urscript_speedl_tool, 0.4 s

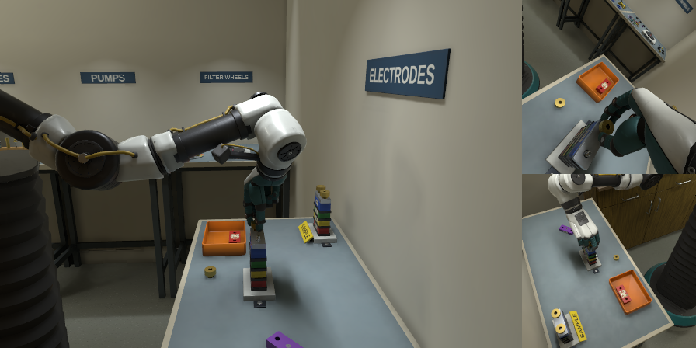R -10 294 713, -1 100 0, -27 0 96, 19, tips 15 30 124, 24 63 126, 6 65 125, -10 40 64, -21 39 58. Base. Camera 432, 0 26 97, 100 0 0

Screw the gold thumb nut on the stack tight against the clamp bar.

speedl(in_tool([0.001, 0.000, 0.001, -0.01, 0.00, 1.59]), a=5)
rq_move(247)
set_thumb([0.001, 0.004, -0.002])
set_index([-0.002, -0.003, -0.001])
set_middle([0.000, -0.003, -0.001])
set_ring([0.000, 0.000, -0.007])
set_little([0.000, 0.000, -0.006])
set_base([0.000, 0.000, 0.000])
